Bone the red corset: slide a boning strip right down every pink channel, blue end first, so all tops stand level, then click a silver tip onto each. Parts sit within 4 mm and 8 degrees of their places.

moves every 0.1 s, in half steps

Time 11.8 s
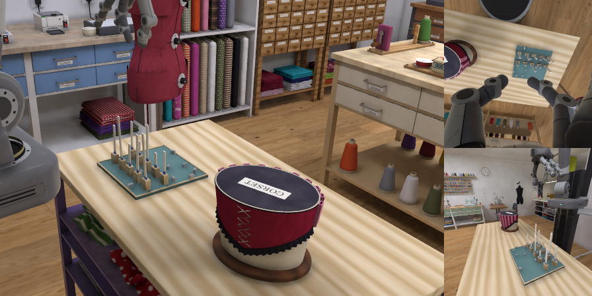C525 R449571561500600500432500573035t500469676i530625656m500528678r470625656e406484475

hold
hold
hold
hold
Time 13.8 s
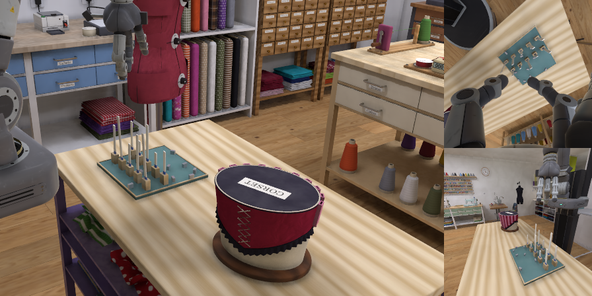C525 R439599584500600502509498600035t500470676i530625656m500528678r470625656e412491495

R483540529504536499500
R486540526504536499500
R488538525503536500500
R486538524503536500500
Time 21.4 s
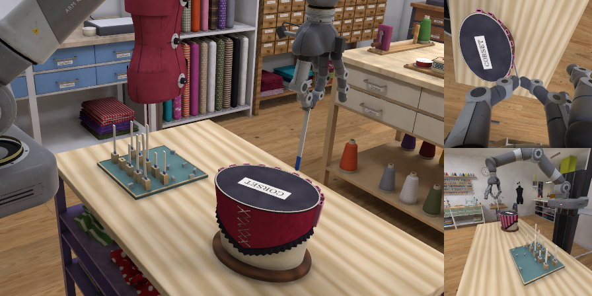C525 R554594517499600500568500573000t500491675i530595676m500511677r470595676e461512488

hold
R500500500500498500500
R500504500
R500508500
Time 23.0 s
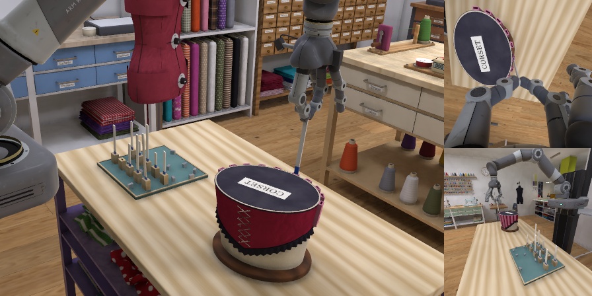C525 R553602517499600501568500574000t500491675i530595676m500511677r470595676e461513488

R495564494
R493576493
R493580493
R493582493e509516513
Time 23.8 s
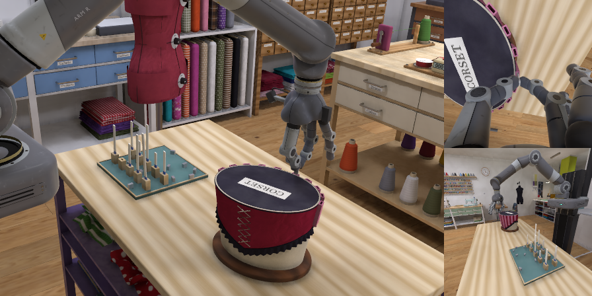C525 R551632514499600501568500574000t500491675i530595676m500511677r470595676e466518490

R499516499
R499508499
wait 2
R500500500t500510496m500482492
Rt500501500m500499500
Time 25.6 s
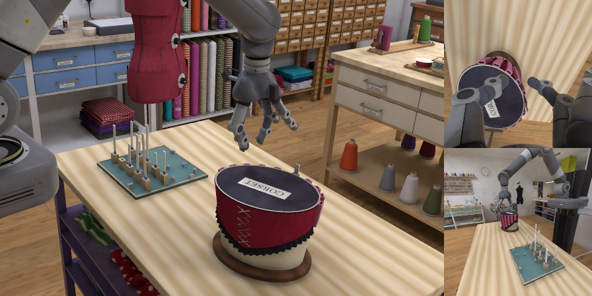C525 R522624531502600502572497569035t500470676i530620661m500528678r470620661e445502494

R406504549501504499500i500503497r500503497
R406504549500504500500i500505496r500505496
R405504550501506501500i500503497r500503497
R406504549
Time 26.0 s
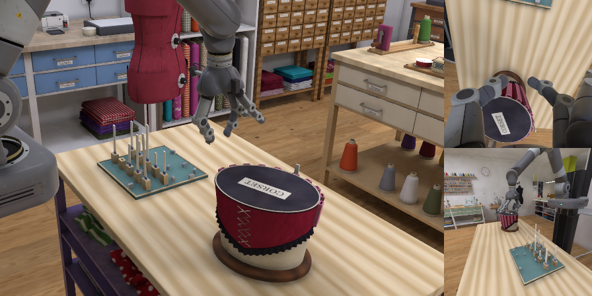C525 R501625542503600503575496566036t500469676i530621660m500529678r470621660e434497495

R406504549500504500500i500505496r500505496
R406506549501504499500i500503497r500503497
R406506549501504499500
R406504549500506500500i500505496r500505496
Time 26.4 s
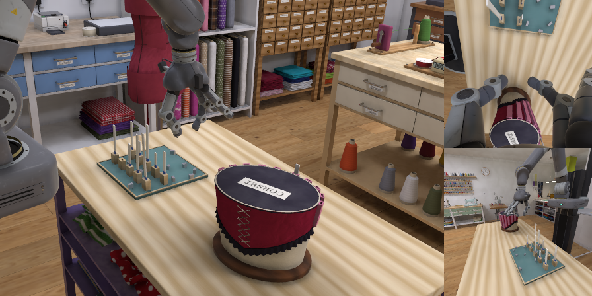C525 R480626553504600504577495564036t500469676i530619662m500529678r470619662e424494497

R406506549501506499500i500505496r500505496
R408508548501504499500
R414512545500504500500i500503497r500503497
R425516540500504500500
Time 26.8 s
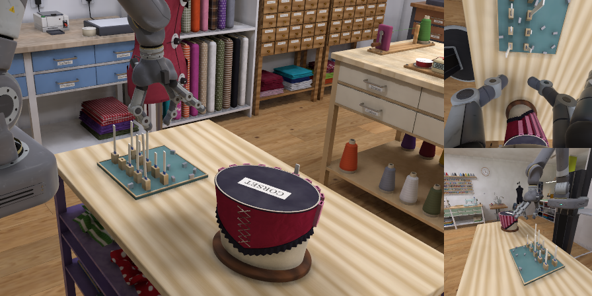C525 R463628563505600504579493561036t500469676i530624658m500529678r470624658e416493500

R450522525
R476520512
R493512504
R500504500503500500500
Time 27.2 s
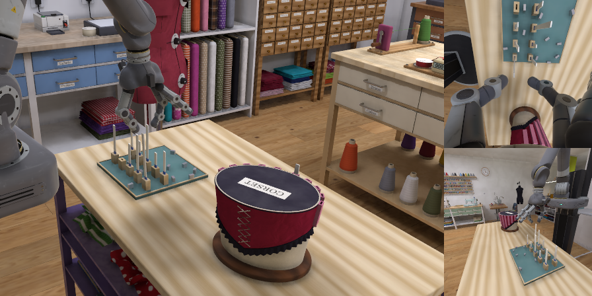C525 R453632568506600504580493560036t500469676i530625657m500529678r470625657e414495504

hold
hold
hold
hold
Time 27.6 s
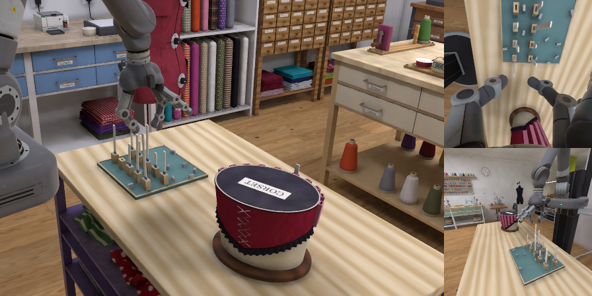C525 R453632568506600504580493560036t500469676i530625657m500529678r470625657e414494503

R500506500t500505500m500495500
R500514500
R500522500t500505500m500495500
R500526500t500505500m500495500
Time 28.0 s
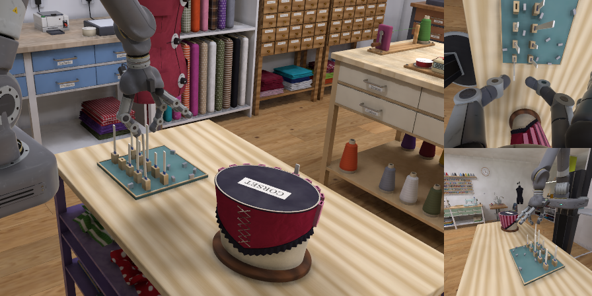C525 R453636568506600504580493560026t500474676i530625657m500523678r470625657e415496505

R500522500t500505500m500495500
R500516500t500505500m500495500
Rt500505500m500495500
R500502500t500505500m500495500
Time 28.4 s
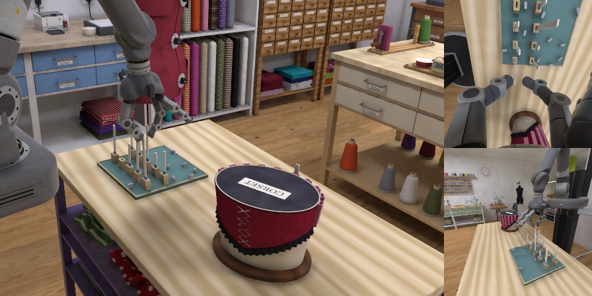C525 R453639568506600504580493560014t500480676i530625657m500517678r470625657e416497507

Rt500505500m500495500
Rt500505500m500495500
Rt500505500m500495500
Rt500505500m500495500
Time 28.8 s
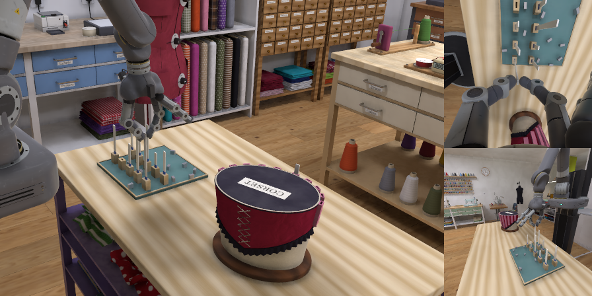C525 R453639568506600505580493560003t500485676i530625657m500512678r470625657e416497507

Rt500505500m500495500
Rt500505500m500495500
Rt500507496i500497503m500487494r500497503
R500498500t500515492i500493506m500475486r500493506
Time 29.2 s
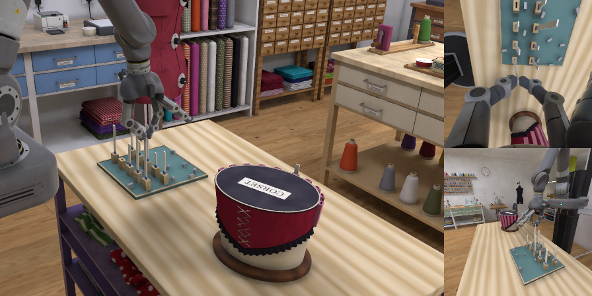C525 R453639568506600505580493560000t500488676i530624658m500509678r470624658e415497507

R500482500t500522487i500493506m500465478r500493506
R500464500i500492506m500467480r500492506
R500458497t500522489i500492506m500467480r500492506
R501460499t500521489i500492506r500492506
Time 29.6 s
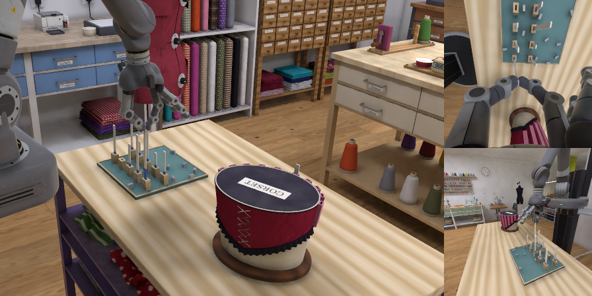C525 R453631568506600505580492560000t500489675i530614666m500508678r470614666e414494503

R501476501i500492505r500492505
Ri500492505r500492505
Ri500492505r500492505
Ri500492505r500492505
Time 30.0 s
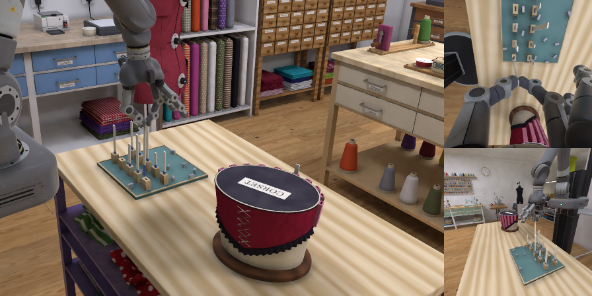C525 R454629568506600505580493560000t500489675i530604672m500508678r470604672e413494502

R500498497
R507488496
R517478492499498501500
R539464483499494501500
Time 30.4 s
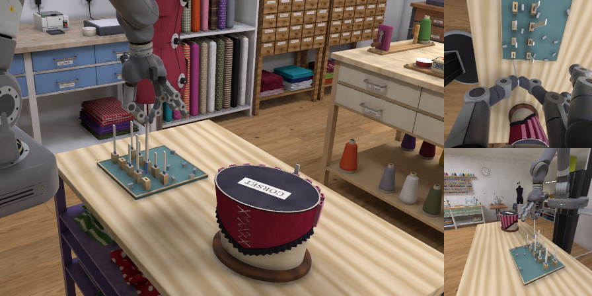C525 R456626567505600504579493561000t500489675i530599675m500508678r470599675e414493500

R562454472499490501500
R576450464499488501500
R585450462499486501500
R588452462499484501500
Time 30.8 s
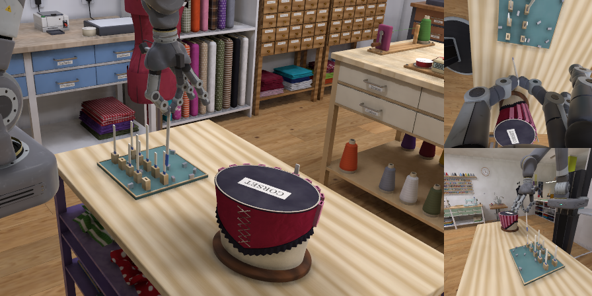C525 R471616560504600504574494567000t500489675i530599675m500508678r470599675e417491494

R588452459497486503500
R588454459496488501500
R589454461497488500500
R589454461499488501500
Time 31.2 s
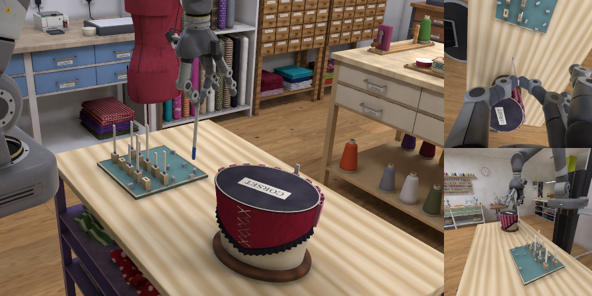C525 R493604550502600503565496576000t500489675i530599675m500508678r470599675e423491490

R591454459499488501500
R591456459497486500500
R589458461497486500500
R591460459497486500500
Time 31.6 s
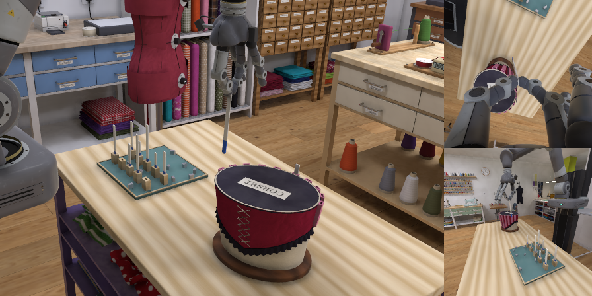C525 R512594541501600502557498582000t500489675i530599675m500508678r470599675e431494490

R592466458497486500500
R593476457499488501500
R595486458499490501500
R591498459497490500500
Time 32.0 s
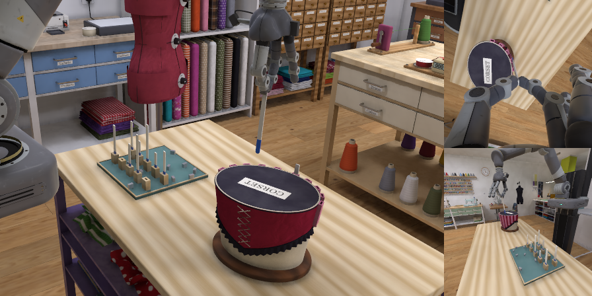C525 R533590531500600500549500587000t500489675i530599675m500508678r470599675e443500490

R581510463499488499500e552538509
R550520475499492499500
R522522488499496499500
R504514496
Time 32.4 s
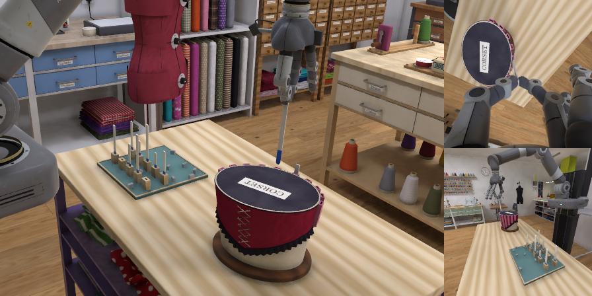C525 R542594526500600499544501590000t500489675i530599675m500508678r470599675e452506491

hold
hold
hold
R500500500
R500504500501500499500
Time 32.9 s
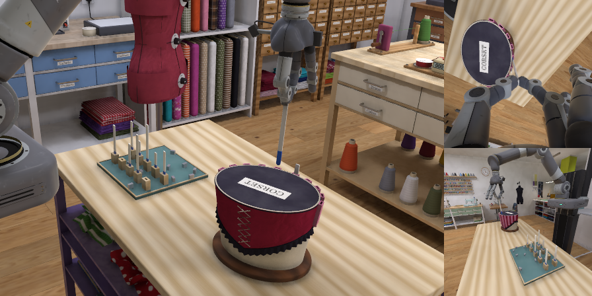C525 R542594526500600499544501590000t500489675i530599675m500508678r470599675e452506491

R500506500
R500508500
R500510500501500501500
R500510500
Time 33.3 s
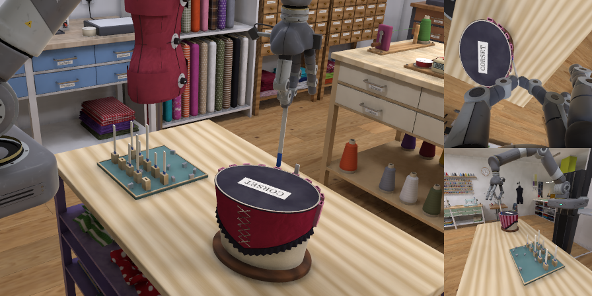C525 R542596526501600500544500590000t500489675i530599675m500508678r470599675e452506491

R499508499
R499508499
R500508500
Rt500521490m500466479
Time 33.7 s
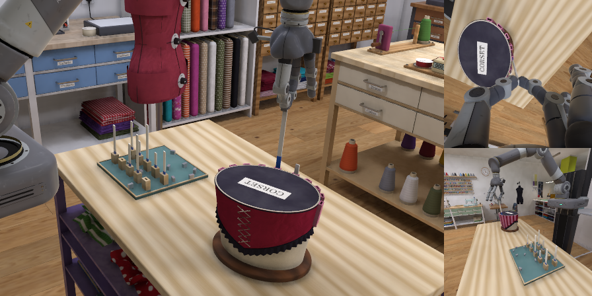C525 R542598526500600500544500590000t500489675i530599675m500508678r470599675e452506491

hold
hold
R499510499
R497524497
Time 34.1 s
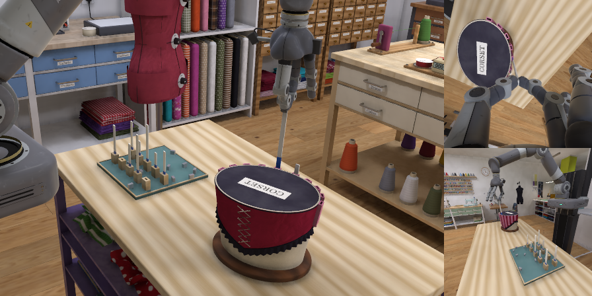C525 R542599526500600500544500590000t500489675i530599675m500508678r470599675e452506491

R497546494
R497564494
R497578491
R496582490
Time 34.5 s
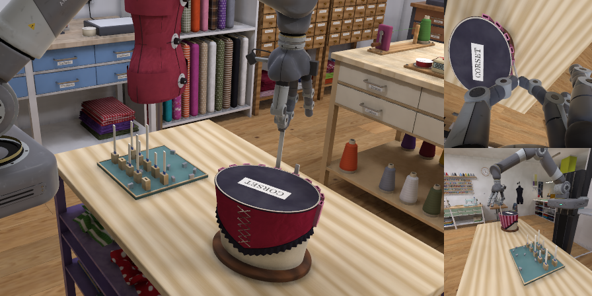C525 R542610525500600500544500590000t500489675i530599675m500508678r470599675e455509492

R496580490
R495576491501500499500
R496562493
R497546494
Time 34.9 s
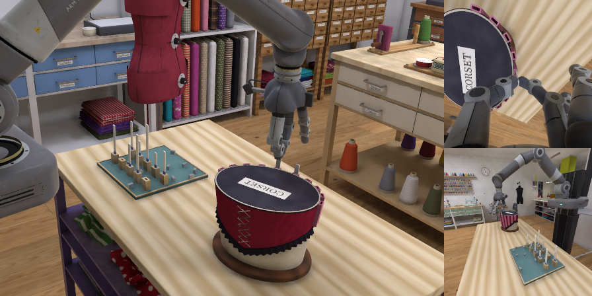C525 R541628523500600500544499590000t500489675i530599675m500508678r470599675e458513493

R499528496
R499516499
hold
hold
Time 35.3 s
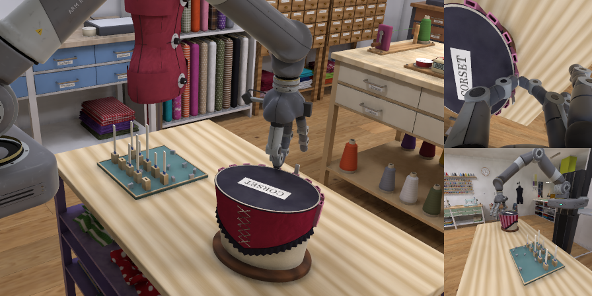C525 R541633522501600501544499590000t500489675i530599675m500508678r470599675e460514493

Rt500516492m500473485
Rt500505498m500490496
R500500500t500499500m500501500
R500496500t500498500m500502500
R501486501t500497500m500503500
R498474504t500496500m500503500
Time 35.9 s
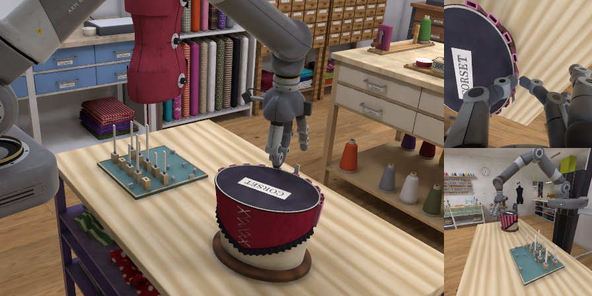C525 R541632522500600501544499590001t500487675i530599675m500511678r470599675e459513493

R481462515t500487500i500512492m500512500r500512492
R461460528500504500500t500485500i500518488m500516500r500518488
R435474542500510500500i500519487m500513500r500519487
R418494549501514499500t500493500i500514490r500514490
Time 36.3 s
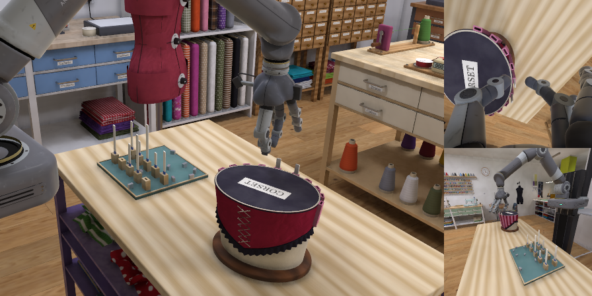C525 R532624528501600501547499588029t500473675i530615665m500526678r470615664e452507494

R409506552501516499500i500508493r500508493
R408508551500514500500i500504496r500504496
R408508551501512501500i500503498r500503498
R409510552503512500500
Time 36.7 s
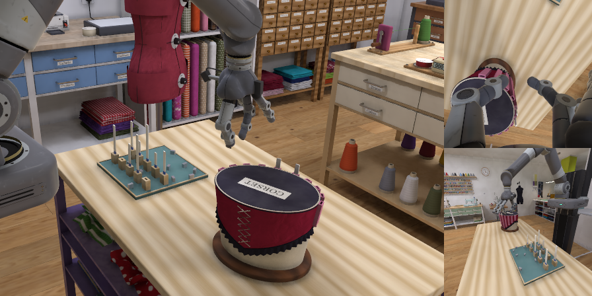C525 R512626540502600502557497582034t500470676i530623658m500528678r470623658e440501497

R409510552501512499500
R408510551500512500500
R408510551501512501500
R409510552503512500500
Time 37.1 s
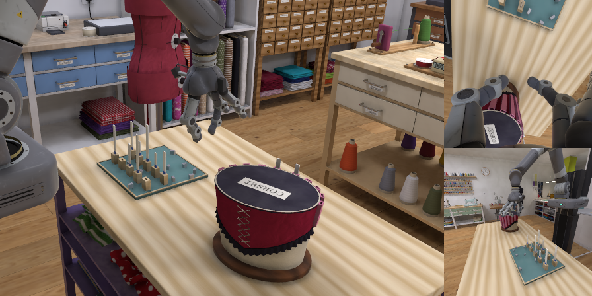C525 R492628551503600503564496576034t500470676i530624657m500528678r470624657e430498500

R409510552501512499500
R408510551500512500500
R408510551501512501500
R409510552503512500500e454500521
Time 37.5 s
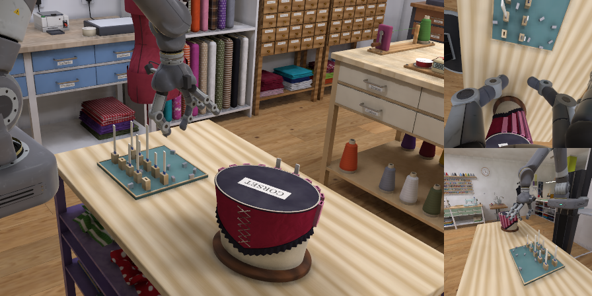C525 R472631563504600503571495570034t500470676i530624657m500528678r470624657e421497504

R409512552501512499500
R408516551501514499500
R418518547501512499500
R428520540500508500500
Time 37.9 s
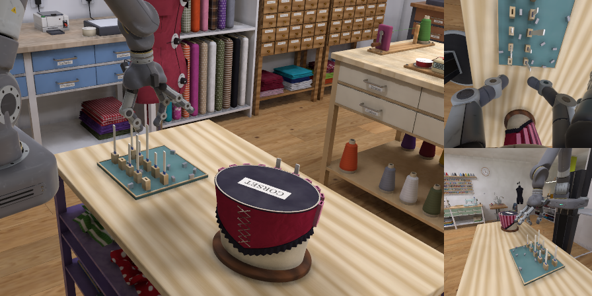C525 R453634574506600504578493562034t500470676i530624657m500528678r470624657e411498510

R451522527500506500500
R477522513
R494512503
hold
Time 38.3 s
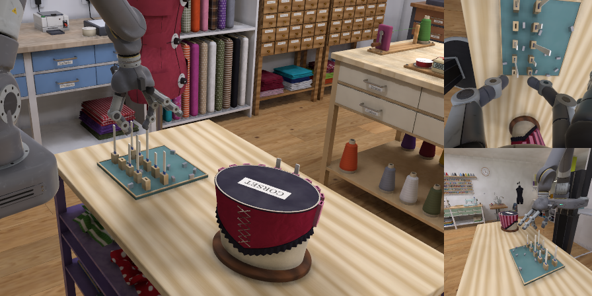C525 R446638578506600503580493560034t500470676i530624657m500528678r470624657e408500514

hold
R500500500
R500502500t500503500m500495500
R500508500t500504500
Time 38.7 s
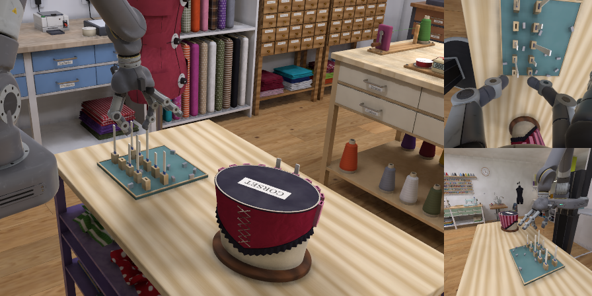C525 R446638578506600504580493560033t500471676i530624657m500527678r470624657e408500513

R500514500t500504500m500495500
R500522500t500504501m500494500
R500526500t500504500m500495500
R500522500t500505500m500494500
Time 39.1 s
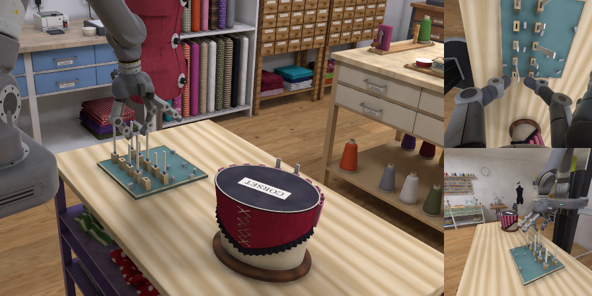C525 R446643578506600504580493560021t500475676i530624657m500520678r470624657e409502516

R500516500t500505500m500494500
Rt500505500m500494500
Rt500505500m500494500
Rt500505500m500494500
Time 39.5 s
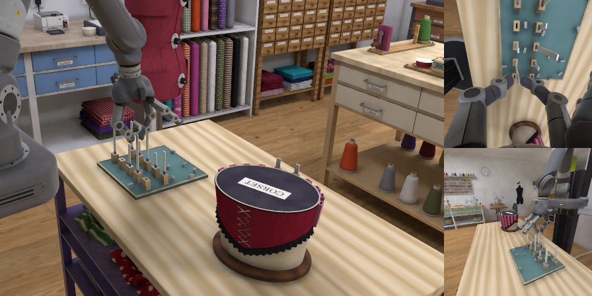C525 R446645578506600504580493560009t500481676i530624657m500513678r470624657e410503517

R501500499t500505500m500494500
Rt500505500m500495500
Rt500505500
Rt500504498m500493496
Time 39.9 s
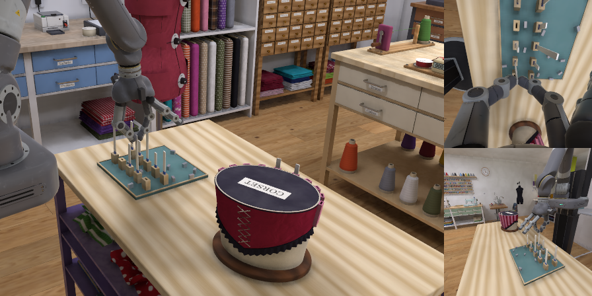C525 R446645578506600504580493560000t500485676i530624657m500509679r470624657e410503517

Rt500511494i500494505m500479489r500494505
Rt500519490i500493506m500468481r500493506
R500496500t500521489i500492506m500466479r500492506
R500480500t500521489i500492506r500492506
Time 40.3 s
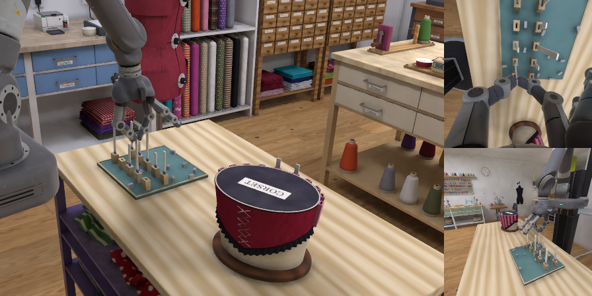C525 R446644578506600504580493560000t500487675i530618662m500507677r470618662e410503517

R500464500i500492506m500467480r500492506
R499458499i500492505r500492505
R500460500i500492505r500492505
R500476500500500500500i500492505r500492505
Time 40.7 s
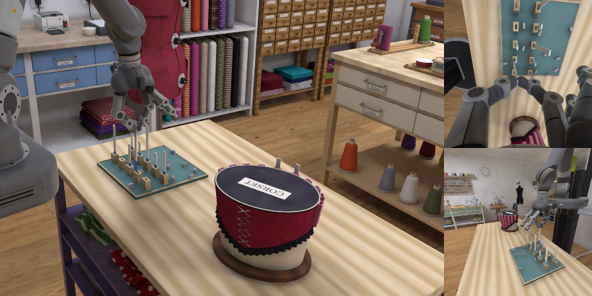C525 R446636578506600504580493560000t500487675i530608669m500507677r470608669e408499512

R500492500i500492505r500492505
Ri500492504r500492504
Ri500493503r500493504
Ri500494503r500494503
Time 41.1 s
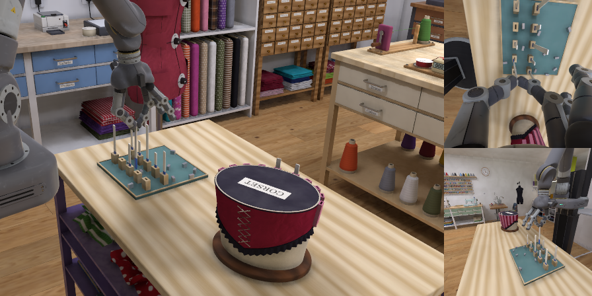C525 R446635578506600504580493560000t500487675i530598675m500507677r470599674e408499512

R506490497
R516480491
R535468479
R555462468500502503500
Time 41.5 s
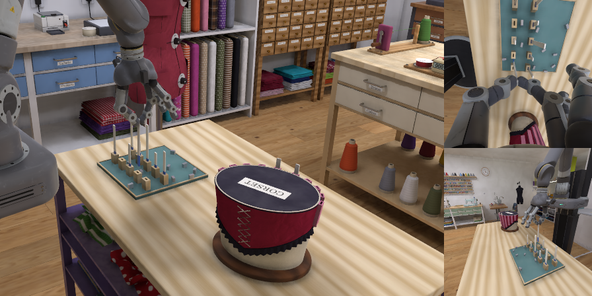C525 R450631576506600504580493560000t500487675i530595676m500507677r470595676e409497509

R571458459
R578458455499502501500
R581458452
R582460453499502501500
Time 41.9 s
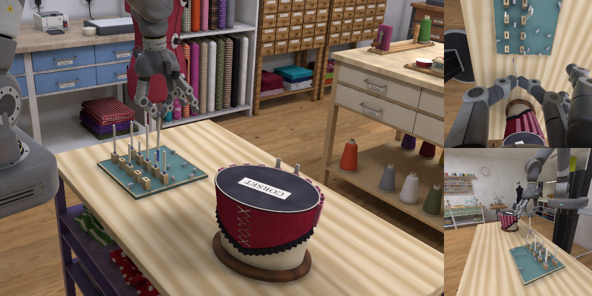C525 R466622566505600504580494559000t500487675i530595676m500507677r470595676e414493501

R582462453
R582462453
R582460453499502501500
R584460452
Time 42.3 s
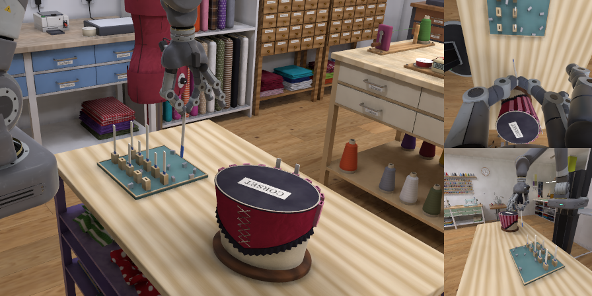C525 R484613555503600503581495558000t500487675i530595676m500507677r470595676e419492496

R584462452
R582462453499500501500
R581462452499502501500
R582462453
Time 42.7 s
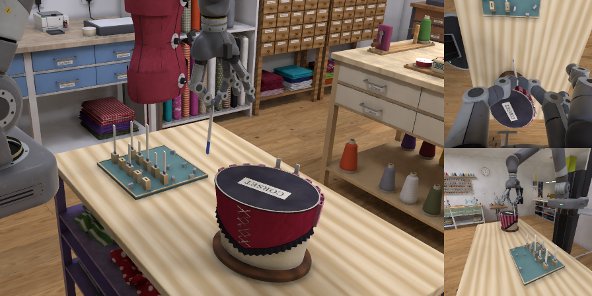C525 R502604545502600503582496558000t500487675i530595676m500507677r470595676e426493493

R582462453499502501500
R581464452
R584466452
R585468451499502501500
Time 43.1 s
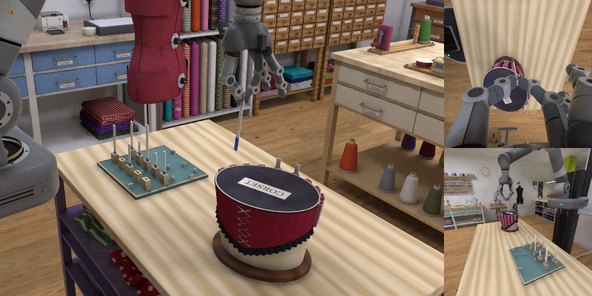C525 R520596534502600502582497557000t500487675i530595676m500507677r470595676e434496493

R585472451e546526506
R585478451e551528505
R585482451500502500500e558534501
R588488448
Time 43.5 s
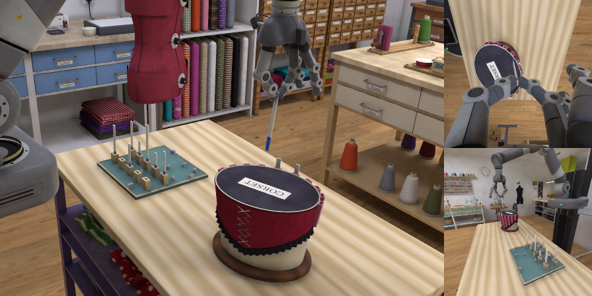C525 R539591523500600502583499556000t500487675i530595676m500507677r470595676e446503493

R588498448500502500500
R585510451
R572528457500502500500
R555542465
